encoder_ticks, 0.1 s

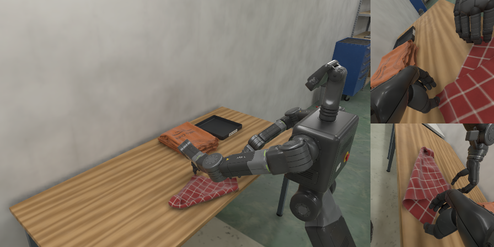R joints 63 37 -98 109 37 -43 39, 391 -32 39, 1 1 -100, 63 78 2, 36, tips 15 21 124, 21 72 125, 4 73 125, -13 73 121, -28 75 109. L joints 62 15 -68 44 95 -59 -64, 578 69 38, 0 0 -100, -21 98 0, 24, tips 15 -28 124, 21 -66 126, 4 -67 126, -13 -68 122, -28 -70 109. Torso joints 364. Base. Camera -277 1149 992, 60 -68 -43, -74 -67 2
2766,2470,937,3292,2469,1558,2496,36,15,21,124,21,72,125,4,73,125,-13,73,121,-28,75,109,2751,2220,1274,2551,3124,1375,1323,24,15,-28,124,21,-66,126,4,-67,126,-13,-68,122,-28,-70,109,364,0,0,2048

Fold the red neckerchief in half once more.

2750,2465,935,3278,2452,1566,2496,36,15,22,124,21,72,125,5,73,125,-13,73,121,-28,75,109,2742,2209,1278,2527,3125,1383,1296,26,15,-26,124,21,-67,126,4,-67,125,-13,-68,122,-28,-70,109,364,0,0,2048
